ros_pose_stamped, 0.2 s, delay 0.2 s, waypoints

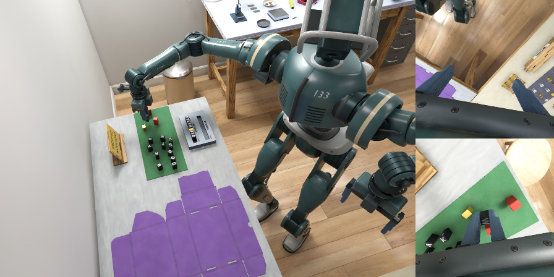R 444 -530 52, 0 0 -100, -75 -66 0, 17. L 292 356 241, 0 0 -100, 0 100 0, 110. Base. Camera 835 390 1031, -40 -50 -77, -75 66 -4
right_pose: {position: {x: 0.4438, y: -0.5303, z: 0.0523}, orientation: {x: 0.910, y: -0.415, z: 0.000, w: 0.002}}
right_gripper: {position: 0.0169}
left_pose: {position: {x: 0.2917, y: 0.3558, z: 0.2405}, orientation: {x: -0.001, y: 1.000, z: 0.000, w: 0.000}}
left_gripper: {position: 0.1100}
base: {forward: 0.0000, left: 0.0000, turn_left: 0.000}

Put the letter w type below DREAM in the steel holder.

right_pose: {position: {x: 0.4254, y: -0.5146, z: 0.0782}, orientation: {x: 0.947, y: -0.320, z: 0.001, w: 0.002}}
right_gripper: {position: 0.0089}
left_pose: {position: {x: 0.2917, y: 0.3559, z: 0.2405}, orientation: {x: -0.001, y: 1.000, z: 0.000, w: 0.000}}
base: {forward: -0.0001, left: -0.0001, turn_left: 0.000}
